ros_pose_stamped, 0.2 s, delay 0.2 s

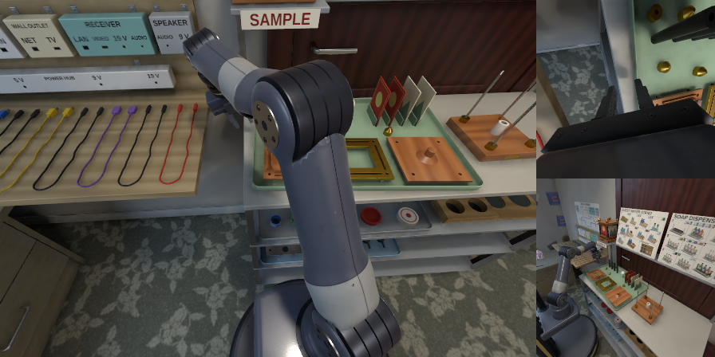R 576 192 51, 16 -29 -94, 13 -94 31, 34. Base. Camera 17 150 478, 62 -4 -78, -6 -100 0
pose: {position: {x: 0.5759, y: 0.1923, z: 0.0506}, orientation: {x: 0.983, y: 0.079, z: 0.070, w: 0.151}}
gripper: {position: 0.0338}
base: {forward: 0.0000, left: 0.0000, turn_left: 0.000}

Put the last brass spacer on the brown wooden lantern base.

pose: {position: {x: 0.6207, y: 0.2024, z: 0.0389}, orientation: {x: 0.987, y: 0.064, z: 0.004, w: 0.146}}
base: {forward: 0.0000, left: 0.0001, turn_left: 0.000}
